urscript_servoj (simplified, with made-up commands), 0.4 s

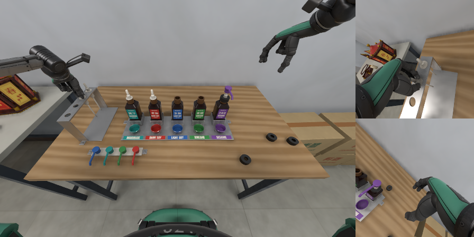R joints 121 66 -99 86 94 -68 10, 580 -353 330, 0 1 -100, 98 20 0, 72, tips 15 3 124, 24 90 126, 6 90 126, -10 40 66, -21 39 59. L joints 113 61 -117 80 65 -65 72, 604 471 172, 0 0 -100, -70 -71 0, 9, tips 15 -33 124, 24 -56 126, 6 -58 125, -10 -40 62, -21 -39 56. Torso joints 264. Base. Head 0 41. Camera 129 0 517, 68 0 -74, 0 -100 0
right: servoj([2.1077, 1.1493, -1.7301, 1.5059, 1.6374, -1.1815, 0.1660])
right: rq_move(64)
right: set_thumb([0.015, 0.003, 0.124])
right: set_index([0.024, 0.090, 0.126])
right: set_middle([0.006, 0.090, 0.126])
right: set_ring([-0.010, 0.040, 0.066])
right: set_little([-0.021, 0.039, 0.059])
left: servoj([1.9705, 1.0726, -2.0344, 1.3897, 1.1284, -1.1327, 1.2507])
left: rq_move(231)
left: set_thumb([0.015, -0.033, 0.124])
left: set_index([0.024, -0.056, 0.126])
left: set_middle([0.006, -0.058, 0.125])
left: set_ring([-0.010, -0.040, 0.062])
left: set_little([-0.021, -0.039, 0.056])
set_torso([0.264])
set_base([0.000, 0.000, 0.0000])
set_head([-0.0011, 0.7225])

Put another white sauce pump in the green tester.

right: servoj([2.1095, 1.1481, -1.7291, 1.5036, 1.6384, -1.1837, 0.1649])
right: rq_move(63)
right: set_thumb([0.015, 0.004, 0.124])
right: set_index([0.024, 0.091, 0.126])
right: set_middle([0.006, 0.091, 0.126])
left: servoj([2.1000, 1.0624, -2.0349, 1.3745, 1.1987, -1.2303, 1.1658])
left: rq_move(255)
left: set_thumb([0.016, -0.039, 0.122])
left: set_index([0.023, -0.052, 0.124])
left: set_middle([0.006, -0.055, 0.124])
left: set_ring([-0.010, -0.042, 0.059])
left: set_little([-0.021, -0.040, 0.054])
set_torso([0.263])
set_base([0.000, 0.000, 0.0004])
